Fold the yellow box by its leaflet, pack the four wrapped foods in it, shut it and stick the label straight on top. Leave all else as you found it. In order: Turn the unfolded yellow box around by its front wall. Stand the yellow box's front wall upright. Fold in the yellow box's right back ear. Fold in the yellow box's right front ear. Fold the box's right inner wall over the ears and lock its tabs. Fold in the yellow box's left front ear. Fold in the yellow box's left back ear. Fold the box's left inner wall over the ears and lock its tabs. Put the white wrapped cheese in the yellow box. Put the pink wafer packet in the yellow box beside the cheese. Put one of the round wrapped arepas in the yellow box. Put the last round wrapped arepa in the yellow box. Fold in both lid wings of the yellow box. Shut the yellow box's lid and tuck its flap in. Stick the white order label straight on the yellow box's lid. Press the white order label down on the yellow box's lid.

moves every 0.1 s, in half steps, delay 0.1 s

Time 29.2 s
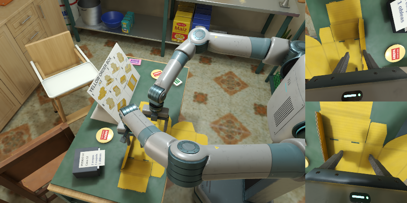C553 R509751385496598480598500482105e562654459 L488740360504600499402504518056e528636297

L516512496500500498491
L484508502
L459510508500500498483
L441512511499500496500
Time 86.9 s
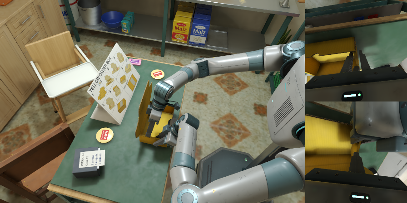C553 R501732371476592468485464408000e572693455 L511745367452587512477500403024e533669277

R534444595517502502500 L502496500
R547474628523504502500
R548490641523504502500
R548498643525504500500
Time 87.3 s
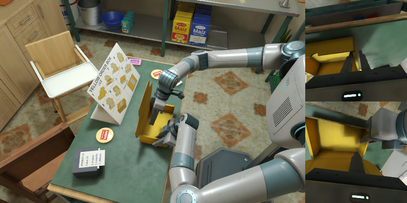C553 R507725389474594478484474405000e575688467 L511745367452587512477500403024e533669277

R546500643525504500500e541478591
R546500643525506500500
R545504637525506500500
R537524604518504499500
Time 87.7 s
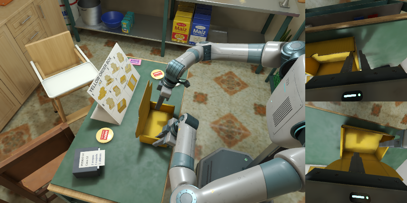C553 R515725413473596493481487403000e583685483 L511745367452587512477500403024e534669277

R522546564
R511554528
R504548509502500500500
R502538501
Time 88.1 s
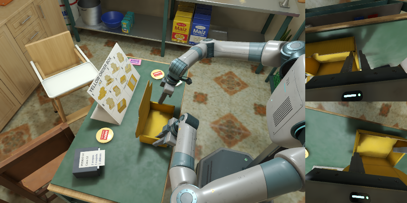C553 R517733422473596497480492402000e588688488 L511745367452587512477500403024e533669277

R502534500
R502536500
hold
hold
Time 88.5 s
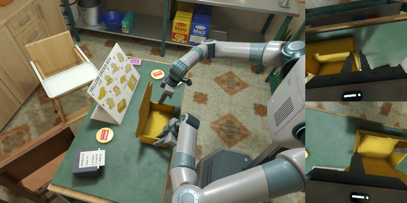C553 R517733422472596497481492402000e588688488 L511744367451587512477500403024e534669277

hold
hold
hold
R504494501501502498500 L521458495500500500504
R508458508501504498513 L543420489500500500509e495456487
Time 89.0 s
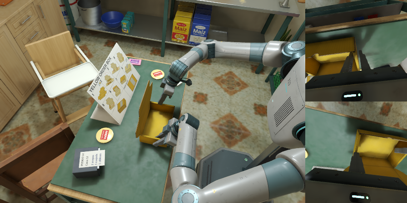C553 R517733422473596498480492402000e588688487 L512744367452587512477500403028e533669277

R523450535501514498500 L558386483500502500500e494436485
R540452570500524498526 L551384475498502499510e495424487
R554482600501532496500 L503412462488508495500
R557504611500536494514e564496564 L445448452481514488509
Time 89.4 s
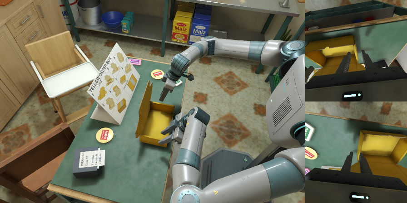C553 R523727431474597501469493405026e592685494 L519726363452587511475499403043e533657274

R554516616502536493500e568496563 L400480441477518483500
R552520615502538493513e571494562 L384496432479520481509
R556518614502536493500 L385504428483520482500
R556514614502536493514 L387506429488520485510
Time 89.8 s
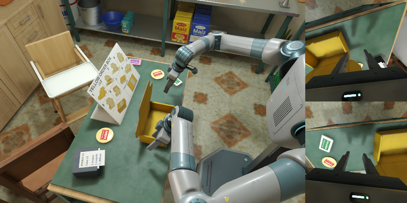C553 R531730451479597507449495414053e604684505 L500724353463593505463490407061e535649266

R558514615500536494500 L390510431490520486500
R558518615500536492513 L387512438494520485509
R556516616502538493500 L380510456497520486500
R552516609502534493500 L378508483501520487510
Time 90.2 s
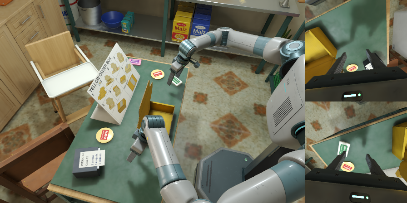C553 R541733471485598511432498427080e618683514 L481726342473596504452490413080e536649263

R538510577503524495500 L385502525504522493500
L396500563507520494509e464512604
L411500597508520498500e460512628
R502498500500502500500 L422504615509518502510e464514637
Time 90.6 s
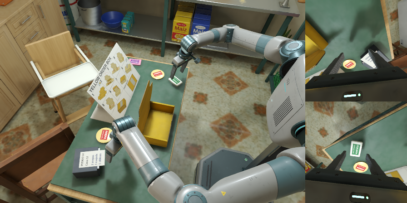C553 R546734481488598514424500435080e624681517 L461726350479597511441496419099e531651278

L429516621510518506500
L434522624512516507509
L436532621513516509500
L438540613513514511500
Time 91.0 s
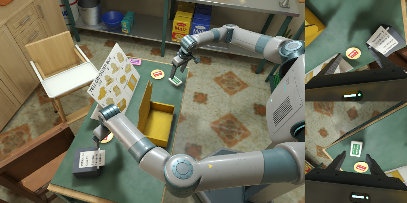C553 R546734481488598514424500435080e624682517 L449730370479596519434500425118e527656301

L456530579509510510500
L480518542
hold
hold
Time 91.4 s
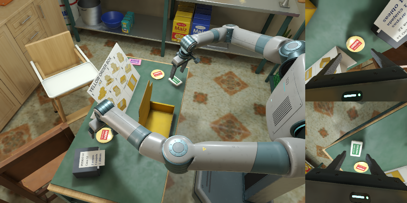C553 R546734481488598513424500435080e624682517 L443734380476594524430500428118e528660313

hold
hold
hold
L506498499
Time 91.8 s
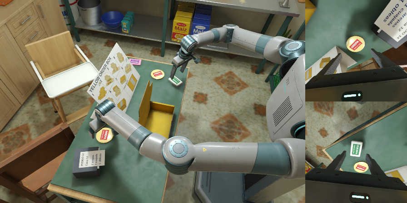C553 R546734481488598513424500435080e624682517 L443734380476594524430500428118e528660313

R501500498 L508496498
hold
hold
R500498498
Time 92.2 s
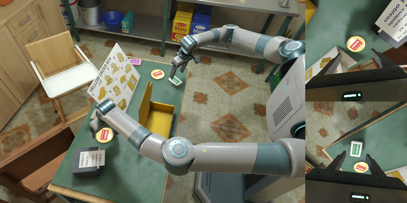C553 R546735481488598513424500435080e624682517 L444734380476594524430500428118e528660312

hold
hold
R502524501500500500497
R503548503
R503568505500500500497
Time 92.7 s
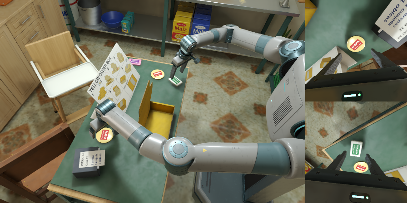C553 R545736481489598513424500435077e625683517 L444734380476594524430500428118e528660312

R501566506
R500558502500500500497
R500546500e503514495
R501530498
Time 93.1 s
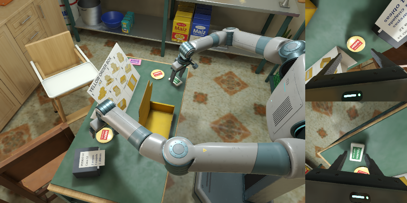C553 R545748482489599513424500435071e627688516 L444734380476594524430500428118e528660312

hold
hold
hold
R501496498500500502497
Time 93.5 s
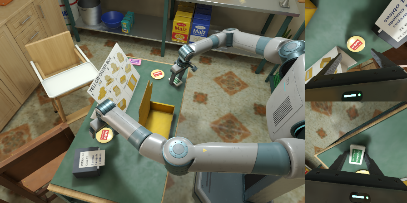C553 R545751482489598513424500435071e627688516 L444734380476594524430500428118e528660312

hold
hold
R501498498502500500497
hold
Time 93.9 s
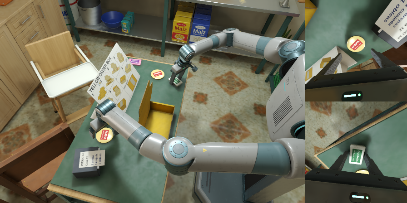C553 R545751482488598513424500435065e627688516 L444734380476594524430500428118e528660312

R501498498500498500497
hold
R502496500500500500497
hold
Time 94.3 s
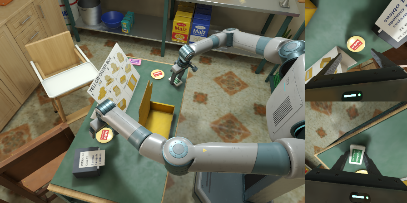C553 R545751482488598513424500435059e627688516 L444734380476594524430500428118e528660312

R501498498500500500497
R501498498500500500500
R501498498500500500497
hold
R501496498500500500497
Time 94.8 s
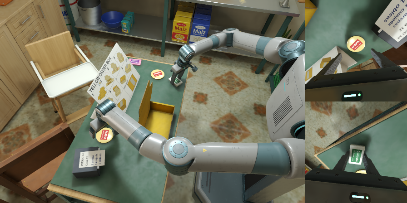C553 R546751482489598513424500435055e627688516 L444734380476594524430500428118e528660312

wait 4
R501496498
hold
hold
R499466488500498500500
R495440472500496500500
R482430436500488500500
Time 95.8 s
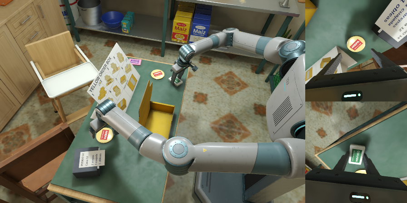C553 R545747481488598513425500434055e626686516 L444734380476594524430500428118e528660312

R471444400500482500500
R462458375502476500500
R460462368502476500500e398504441
R460464368500476500500e397482443
